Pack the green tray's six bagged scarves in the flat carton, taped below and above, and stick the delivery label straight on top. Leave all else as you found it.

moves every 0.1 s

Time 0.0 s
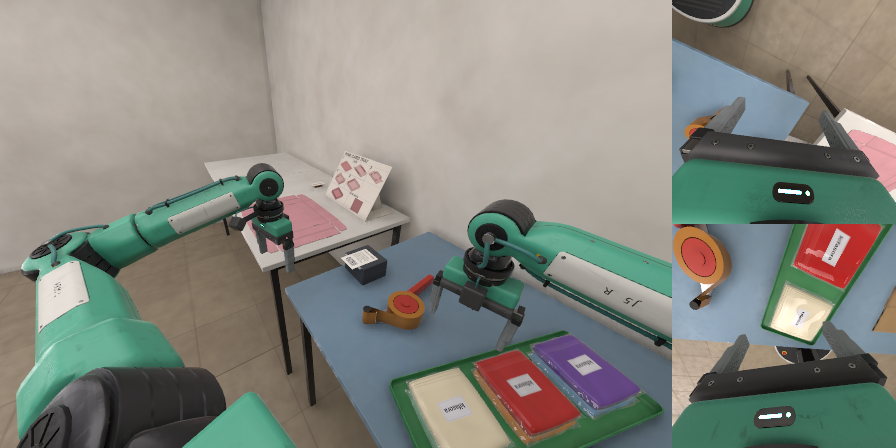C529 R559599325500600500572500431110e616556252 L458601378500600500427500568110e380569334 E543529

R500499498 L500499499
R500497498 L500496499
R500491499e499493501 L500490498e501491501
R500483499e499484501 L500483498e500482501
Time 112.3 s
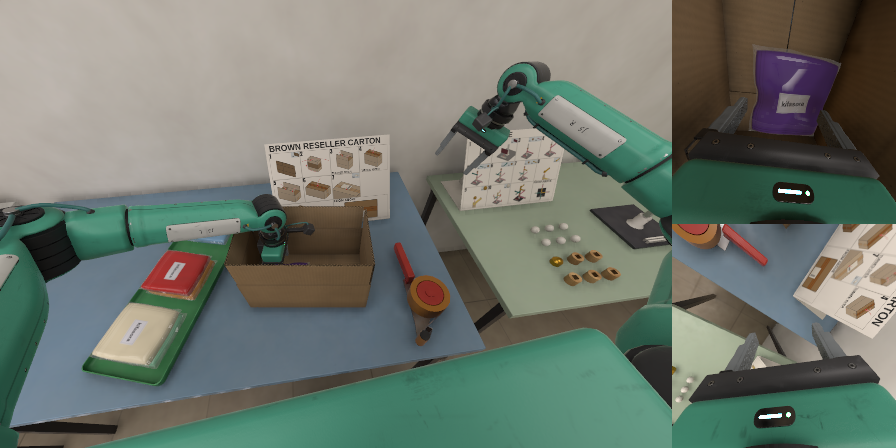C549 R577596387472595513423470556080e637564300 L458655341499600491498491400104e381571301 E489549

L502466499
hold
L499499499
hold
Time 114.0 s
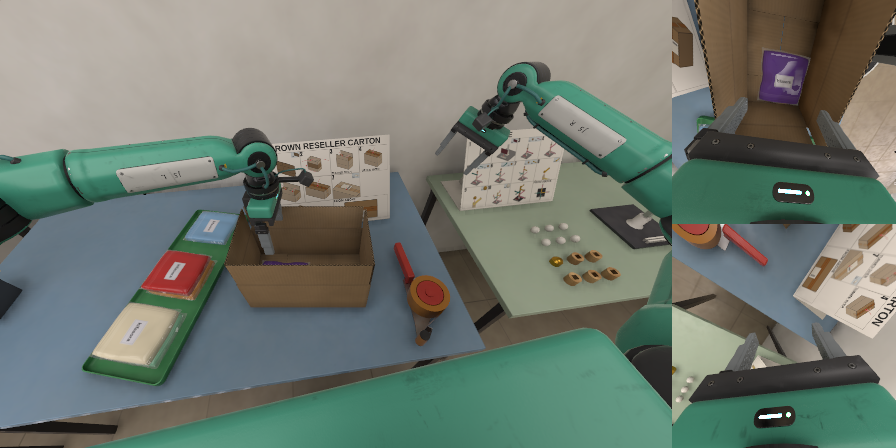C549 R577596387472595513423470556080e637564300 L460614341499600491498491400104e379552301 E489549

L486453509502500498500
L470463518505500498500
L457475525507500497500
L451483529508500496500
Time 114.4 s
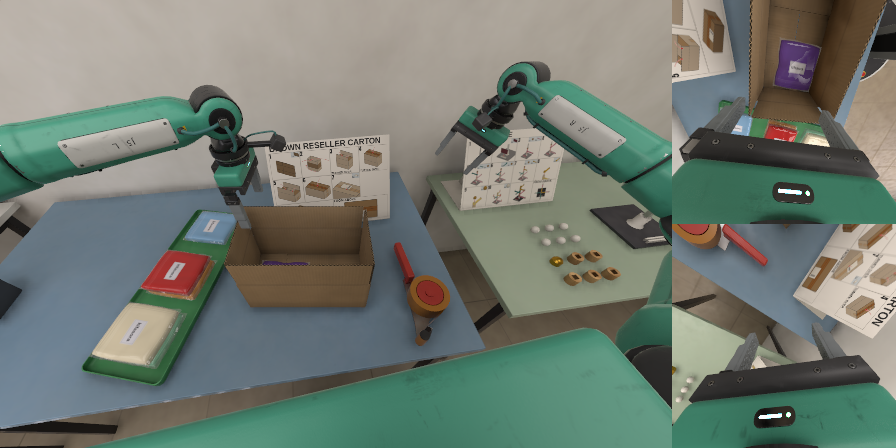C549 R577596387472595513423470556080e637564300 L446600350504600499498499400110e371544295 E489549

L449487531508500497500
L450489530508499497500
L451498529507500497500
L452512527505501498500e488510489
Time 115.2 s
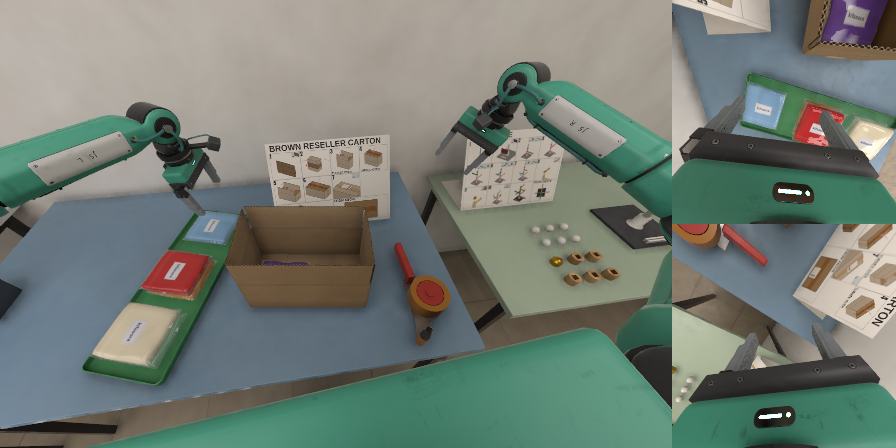C549 R577596387472595513423470556080e638565300 L410616373509599508494509401110e360553285 E489549

L470547516499503501500
L469548516500503502500
L468548516500502503500
L468548516500502504500
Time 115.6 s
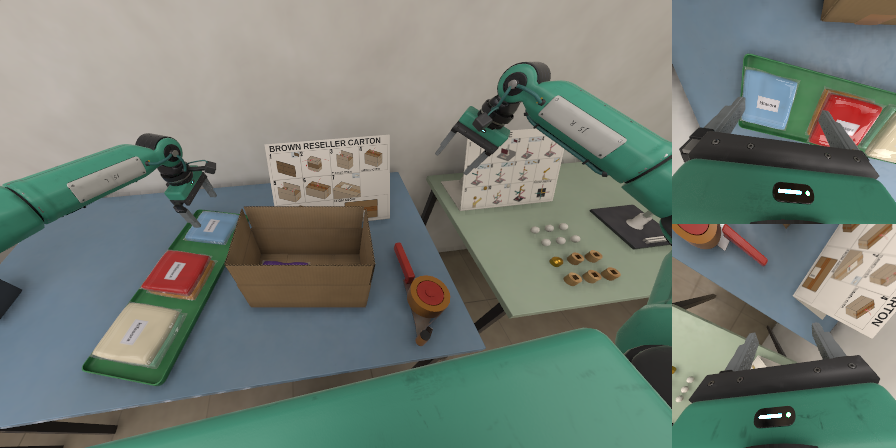C549 R577596387473595513423470556080e638564300 L396637380507600506489507401110e364563288 E489549

L468548516501503505500
L470545515501503506500
L481527509
hold
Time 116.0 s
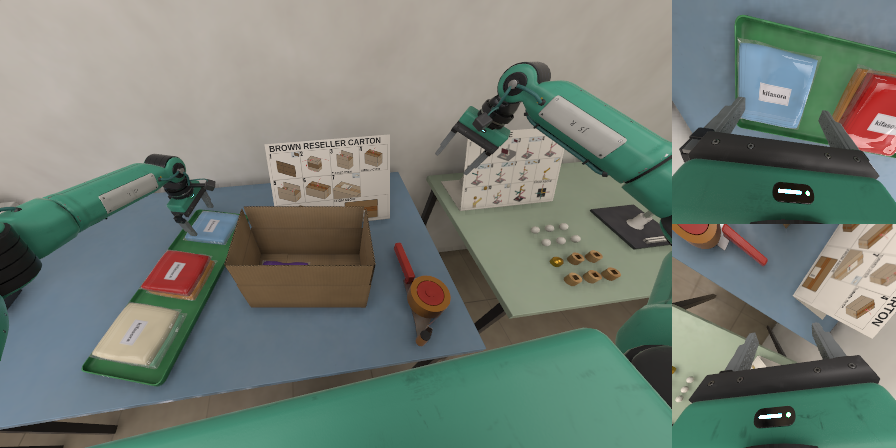C549 R577596386473595513423470556080e638564300 L386653385501600506486506401110e370572292 E489549

L500499500501500501500
hold
L500502499
L499517500
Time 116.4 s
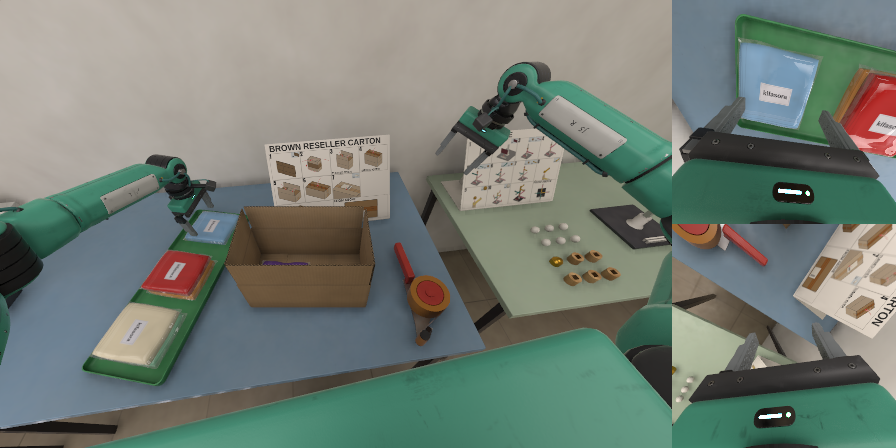C549 R577596387472595513423470556080e638564300 L386654386500600507486507401110e370572293 E489549

L499532501500501500500
L499535500
L500530500
L499525499
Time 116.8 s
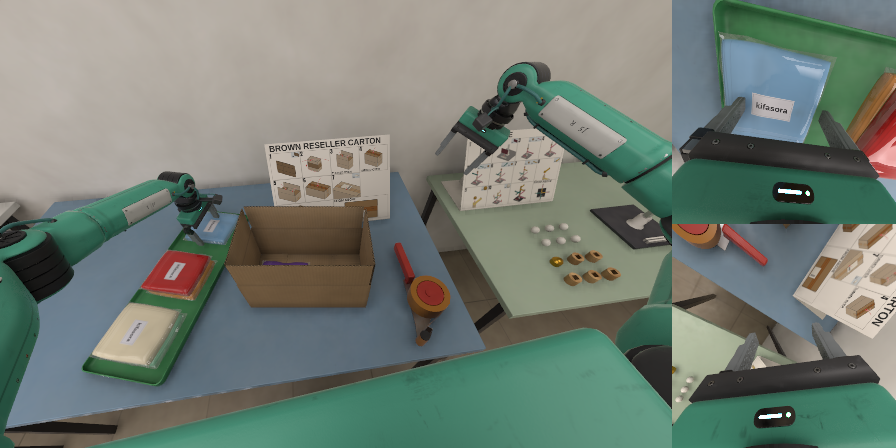C549 R577596387473595513423470556080e638564300 L386668386501600506485506401110e375580295 E489549

L500520498
L500513497
L499508498499500500478
L500507502
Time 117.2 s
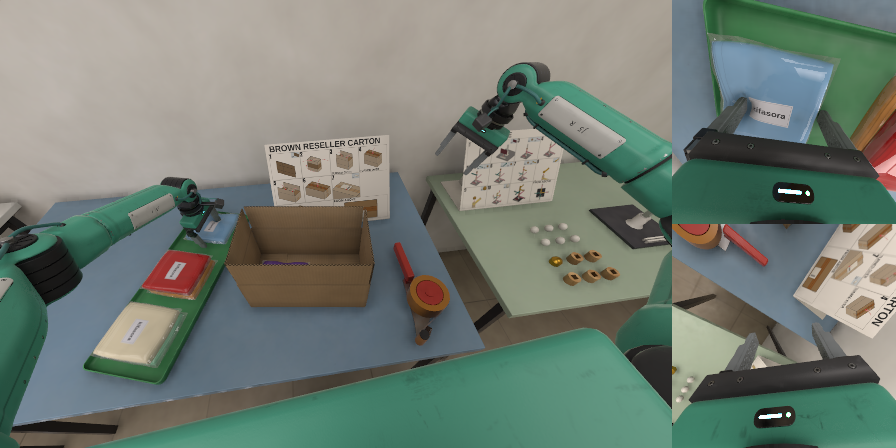C549 R577596387472595514423470556080e637565301 L385671388501600508485508402094e377582296 E489549

L501507506498500500460
L501507507
L501506507498500500490
L501506508498500500490
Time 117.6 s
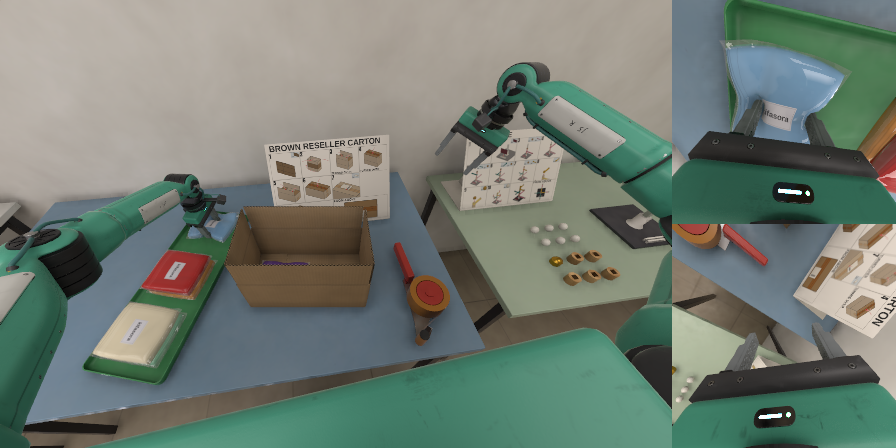C549 R577596387472595514423470556080e637565301 L386671392501600509485509402060e382584299 E489549

L501506508497500501490
L502506508498500501490
L502506506498500501490
L501506502498500500490
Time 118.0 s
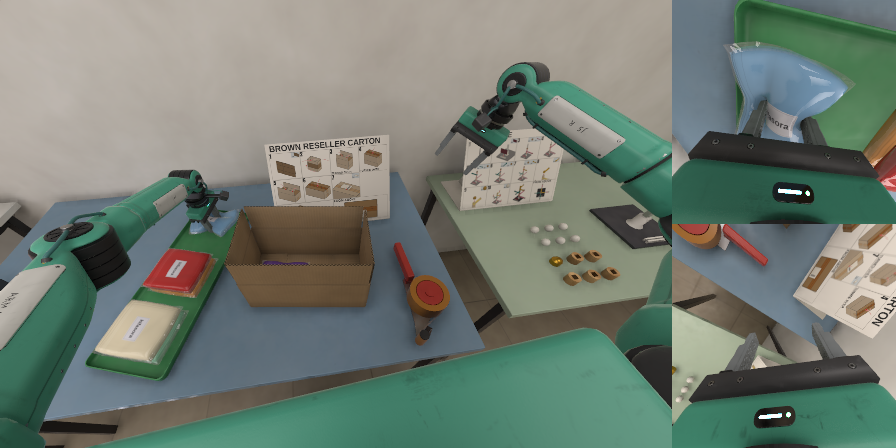C549 R577596387472595514423470556080e637565301 L387671397501600508485508401046e391585304 E489549

L501506498498500500490
L500506496498500500490
L500506495498500500490
L501506495498500501490
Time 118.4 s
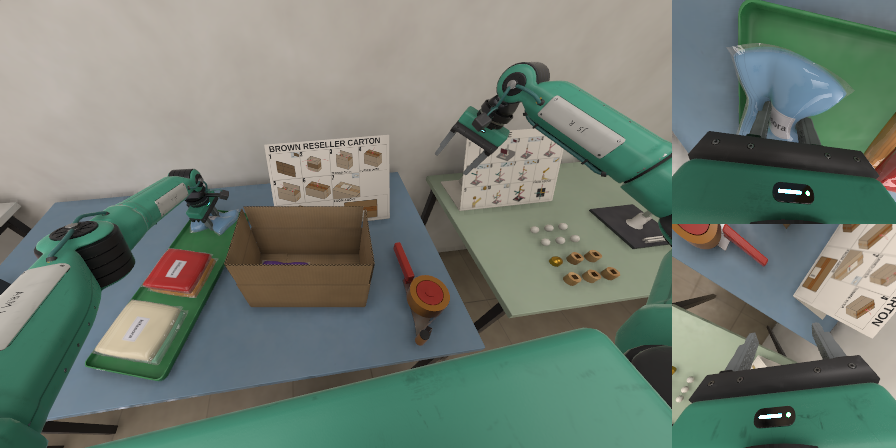C549 R577596387472595514423470556080e637565301 L387671397501600508485508401034e393585305 E489549

L500507495498500501490
L500507494498501500490
L500507494498501500490
L500507494497500500490
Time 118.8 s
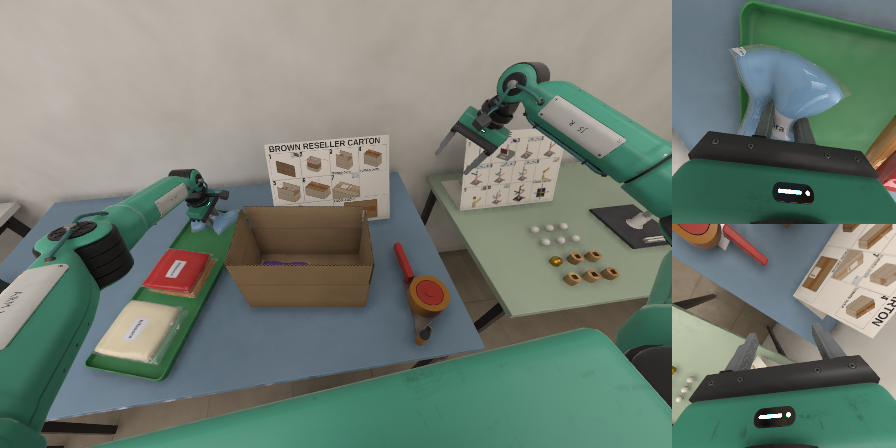C549 R577596387472595514423470556080e637565301 L387671398501600509484509402025e392585304 E489549

L500507493497500500490
L501507493497500500490
L500507493498500501490
L500507493498500501490
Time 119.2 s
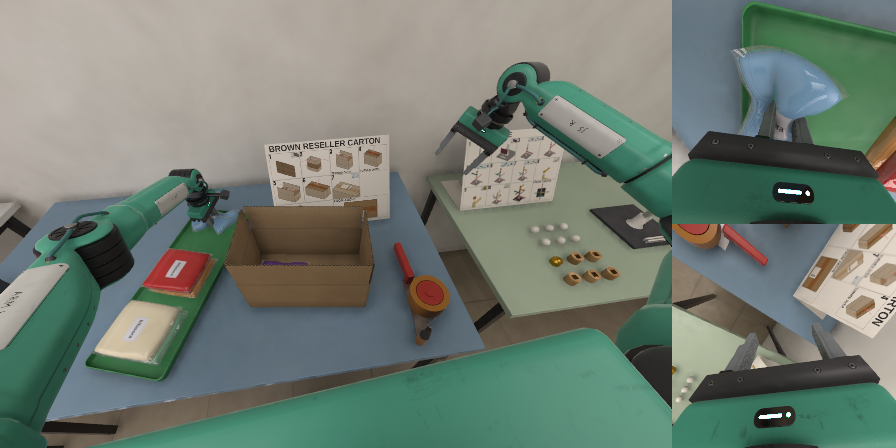C549 R577596387472595513423470556080e637565301 L387671398501600509485509402020e393585304 E489549

L499507492497500500490
L500507492497500500490
L500507492497500500491
L499507493497500500491
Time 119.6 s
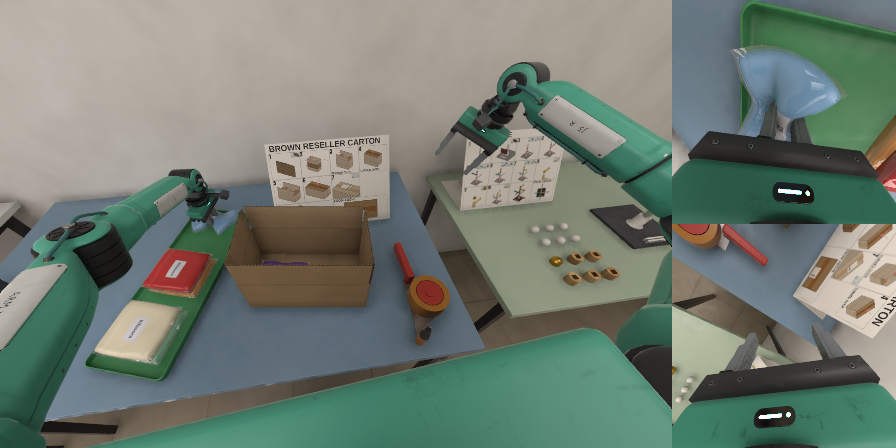C549 R577596387472595513423470556080e637565301 L387671397501600509485509402017e392585304 E489549

L500507493497500500491
hold
hold
hold
L499497492
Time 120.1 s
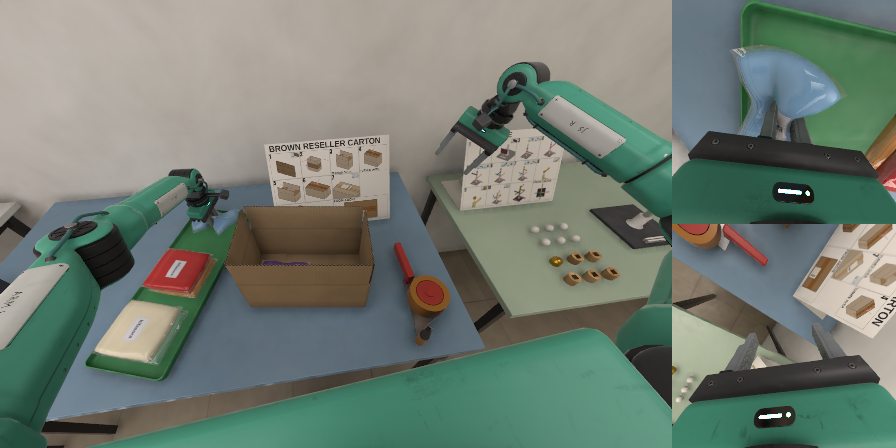C549 R577596387472595514423470556080e637565301 L387671397501600509485509402017e393585304 E489549

L499484491
L499469492
L500455494
L500444495
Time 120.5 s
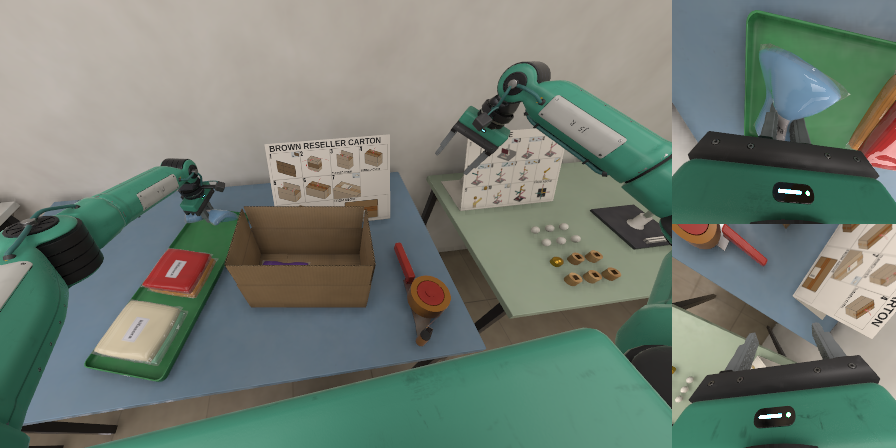C549 R577596386473595513423470556080e638564300 L387659395501600507485507401015e383577301 E489549

L500438495
L504437494e484465493
L511439491501501499500
L525445486503502498500
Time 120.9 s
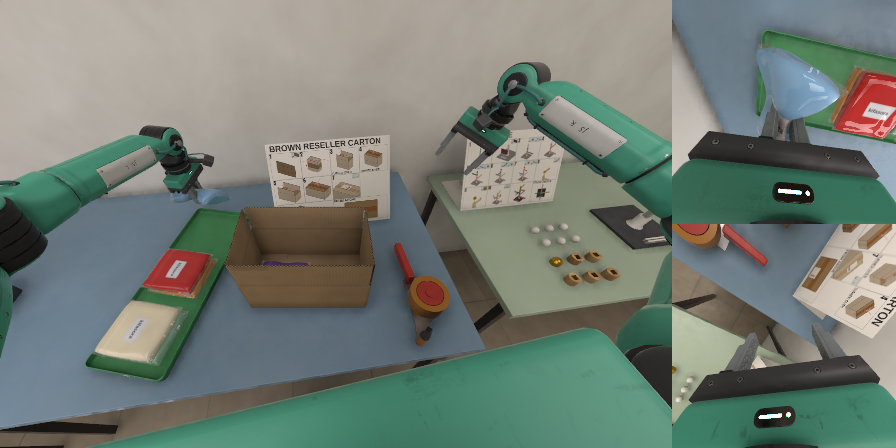C549 R577597386472595513423470556080e638565300 L389634393501600508484508402015e374563297 E489549

L537451481505502496500
L542455479506501496500
L543456479506500496500
L544456480506500495500
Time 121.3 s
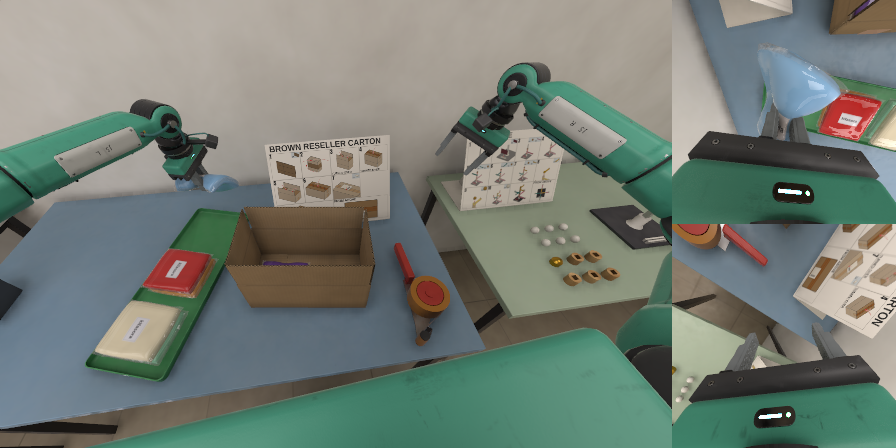C549 R577597387472595513423470556080e638565300 L406614385506598516484517403015e365554290 E489549

L544456480507499494500
L544456479507498494500
L544456479506498494500
L546457478506498494500e502483500
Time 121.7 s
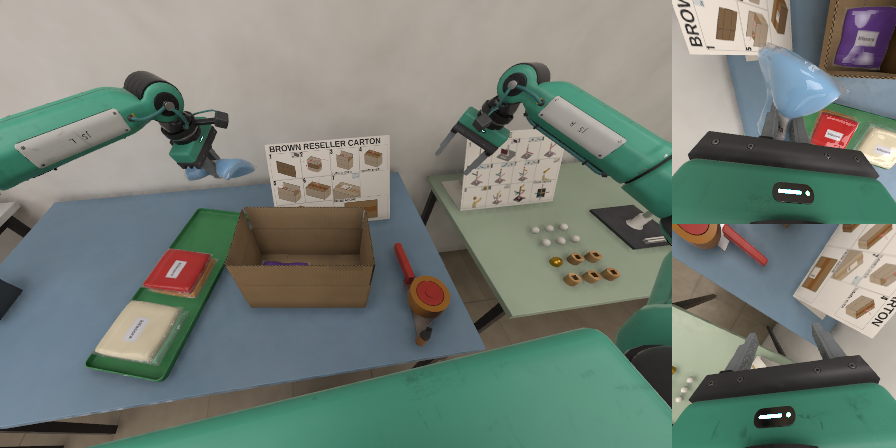C549 R577597387472595513423470556080e638565300 L425595376513596526488528405015e362547287 E489549

L547462478505498494500e504484502
L551479475502498494500e508492507
L555497472498499495500e513499513
L557507470496499495500e517502517
